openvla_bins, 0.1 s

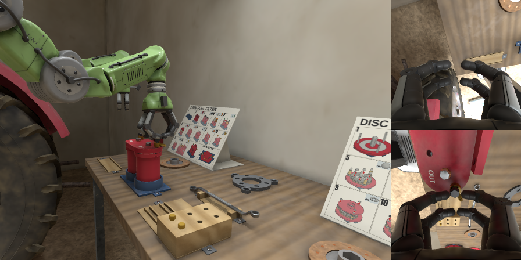R -113 32 742, 6 100 2, 81 -6 59, 18, tips 18 -17 131, 18 17 131, -18 9 130, -18 -9 130. L -368 -95 1181, -2 99 13, 33 13 -93, 15, tips 19 15 131, 18 -16 131, -18 -15 131, -18 16 131. Base. Camera 1109, 2 -99 -14

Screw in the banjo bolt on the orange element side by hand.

128 128 128 128 128 128 39 128 129 127 128 128 128 128 128 128 128 128 128 128 128 128 128 128 128 31 128 128 128 128 128 128 128 128 128 128 128 128 128 128 128
